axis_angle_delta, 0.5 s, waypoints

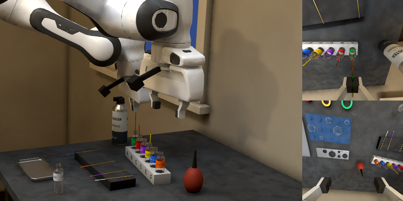R 607 -275 1106, 0 0 -100, 0 100 0, 80. L 752 81 1012, 12 -3 -99, 24 97 0, 1. Camera -81 -1177 1382, 56 79 -22, 82 -57 4

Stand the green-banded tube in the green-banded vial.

right position: 0.0 0.0 0.0
left position: 0.0 0.0 -5.4; gripper: 0.0
